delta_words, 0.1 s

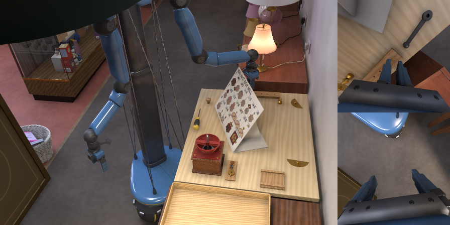R -540 1385 1344, 0 100 0, 71 0 -70, 94. L 394 1244 1796, 1 100 0, -33 0 94, 18. Base. Camera 2111, -6 61 79, 99 10 0

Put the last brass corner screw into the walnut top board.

R right 0 L down 2 B500500500
